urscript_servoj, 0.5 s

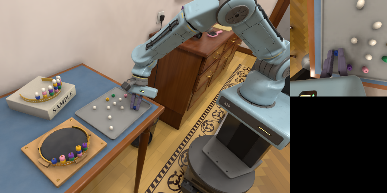R joints 8 53 -32 99 -90 -58 -109, 593 -210 803, 33 26 -90, 62 -78 0, 12. Torso joints 477. Camera 905 257 1289, -49 -62 -61, -83 55 10
servoj([0.1425, 0.9283, -0.5541, 1.7246, -1.5777, -1.0198, -1.8951])
rq_move(211)
set_torso([0.477])

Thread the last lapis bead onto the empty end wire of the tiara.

servoj([0.1038, 0.9348, -0.5613, 1.5794, -1.6560, -1.0647, -1.6854])
rq_move(228)
